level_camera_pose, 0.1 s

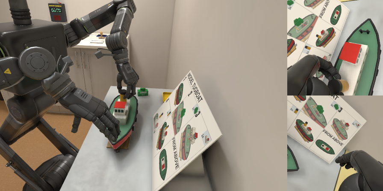R -125 340 391, 0 100 0, 100 0 -6, 96, tips 15 -12 123, 21 106 124, 4 106 125, -13 107 122, -28 104 102. L -77 389 701, -21 96 17, -73 -26 63, 24, tips 14 -27 124, 24 -66 126, 6 -67 125, -10 -42 56, -22 -42 51. Base. Camera 552, 2 49 87, 100 -3 0
R469585348500600500600500494096t500500500i500500500m500500500r500500500l500500500 L481597425479596517427474563024t500500500i500500500m500500500r500500500l500500500 B500500500

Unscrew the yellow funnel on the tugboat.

L481597425474596505405474517010t502484496i498509498m500505498
